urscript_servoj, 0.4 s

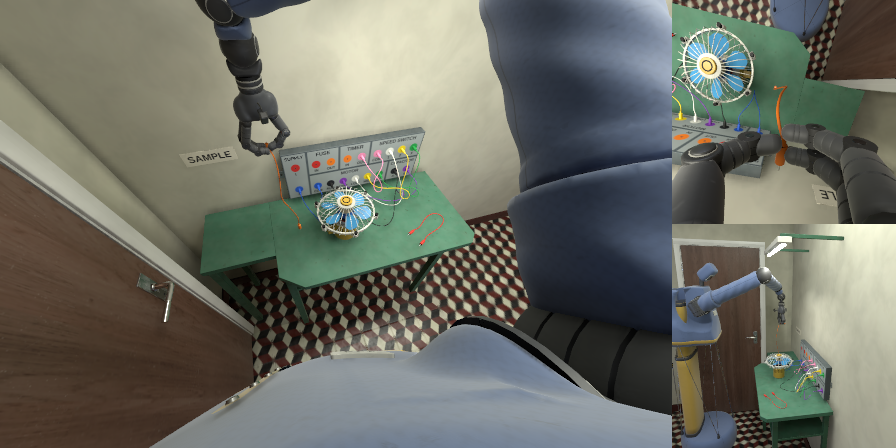R joints 118 13 -112 97 -71 22 72, 764 57 439, 4 1 -100, -20 98 1, 0, tips 0 -14 159, 15 6 159, -15 12 162. Torso joints 867. Base. Head -12 53. Camera 131 -20 854, 59 -13 -80, -22 -98 0
servoj([2.0511, 0.2333, -1.9469, 1.6982, -1.2386, 0.3901, 1.2487])
rq_move(254)
set_thumb([0.000, -0.014, 0.159])
set_index([0.015, 0.006, 0.159])
set_middle([-0.015, 0.012, 0.162])
set_torso([0.867])
set_base([0.000, 0.000, 0.0000])
set_head([-0.2177, 0.9178])

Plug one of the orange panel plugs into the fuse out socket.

servoj([2.0334, 0.1711, -1.9916, 1.5129, -1.2366, 0.4290, 1.1272])
rq_move(255)
set_thumb([0.000, -0.007, 0.155])
set_index([0.015, 0.002, 0.157])
set_middle([-0.015, 0.002, 0.157])
set_base([0.000, 0.000, -0.0001])
